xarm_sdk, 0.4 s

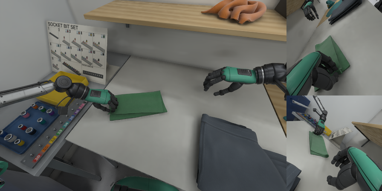R 502 -219 930, 10 39 -92, 18 90 40, 34, tips 14 22 124, 21 71 126, 4 71 125, -12 72 122, -27 74 109. L 422 225 816, 7 -13 -99, -21 97 -14, 2, tips 16 -44 119, 21 -60 123, 4 -62 123, -13 -64 121, -28 -66 109. Base. Head 8 42. Camera 138 11 1287, 64 10 -76, 14 -99 -2
right.set_servo_cartesian([501.6, -219.4, 929.5, 156.3, 1.3, 168.0])
right.set_gripper_position(301)
right.move_thumb(14.5, 22.2, 124.4)
right.move_index(20.8, 71.0, 125.7)
right.move_middle(3.9, 71.4, 125.3)
right.move_ring(-12.3, 71.9, 121.5)
right.move_little(-27.4, 73.7, 109.2)
left.set_servo_cartesian([422.3, 224.8, 816.1, -171.9, 2.2, -167.3])
left.set_gripper_position(21)
left.move_thumb(16.4, -43.8, 118.9)
left.move_index(20.9, -60.1, 123.1)
left.move_middle(4.4, -62.3, 123.0)
left.move_ring(-12.8, -63.9, 121.1)
left.move_little(-27.6, -66.1, 109.5)
base.move(0.0, 0.0, 0.0)
head.move(8.0, 42.0)

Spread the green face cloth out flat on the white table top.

right.set_servo_cartesian([501.7, -219.3, 929.5, 156.3, 1.3, 168.0])
right.set_gripper_position(300)
right.move_thumb(14.6, 22.2, 124.3)
right.move_index(20.8, 71.1, 125.7)
right.move_middle(3.9, 71.5, 125.3)
right.move_ring(-12.3, 71.4, 121.5)
right.move_little(-27.4, 73.2, 109.2)
left.set_servo_cartesian([422.5, 221.5, 813.5, -172.0, 2.2, -167.3])
left.set_gripper_position(0)
left.move_thumb(19.3, -63.7, 109.2)
left.move_index(19.9, -44.9, 118.0)
left.move_middle(4.3, -53.4, 121.1)
left.move_ring(-12.8, -59.0, 121.1)
left.move_little(-27.7, -60.8, 109.5)
head.move(7.9, 42.0)
